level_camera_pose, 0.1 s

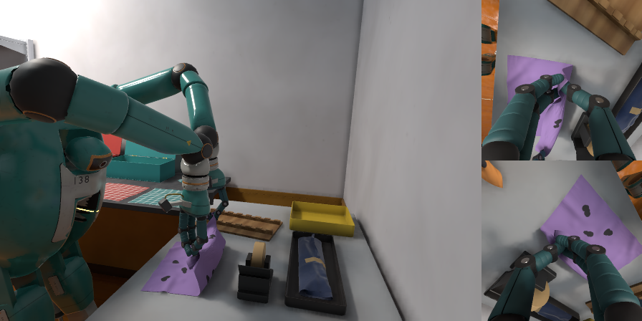R -95 327 677, -1 100 0, -61 -1 79, 0, tips 0 -3 145, 12 -1 144, -12 8 148. L -66 318 882, 12 99 9, 99 -13 6, 0, tips 0 5 145, 12 -5 147, -12 -2 147. Base. Camera 420, 1 17 99, 100 -5 0
R476582419499600500439499579000t500500500i500500500m500500500 L483580470512599509599487506000t500500500i500500500m500500500 B500500500

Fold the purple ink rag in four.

R472584419t500514492i500494497m500485493 L478582471517598508598483504000t500486493i500513494m500513494
